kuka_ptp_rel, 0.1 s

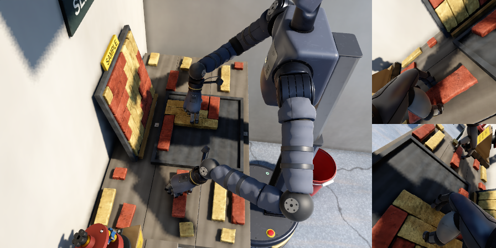R joints 27 28 -56 108 48 -80 -27, 380 -56 53, -1 -26 -96, 7 96 -26, 59, tips 15 10 124, 24 83 126, 6 84 125, -10 41 58, -22 40 53. L joints -14 59 -21 115 18 -48 48, 401 339 25, -2 0 -100, -100 -2 2, 44, tips 15 -18 124, 23 -77 125, 6 -77 125, -10 -40 63, -21 -39 56. Torso joints 822. Base. Camera 327 996 1176, 6 -66 -75, -99 -12 2

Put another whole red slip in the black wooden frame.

R: PTP_REL {A1 -2.99, A2 3.69, A3 2.80, A4 2.27, A5 -1.29, A6 2.57, A7 3.76}
R: GRIP(57.1)
R: SET_little({little_x 0.2, little_y -1.4, little_z 1.9})
L: PTP_REL {A1 0.92, A2 -1.02, A3 -0.52, A4 1.68, A5 -1.37, A6 -2.12, A7 0.65}
L: GRIP(29.0)
L: SET_little({little_x -0.5, little_y 0.5, little_z -1.0})
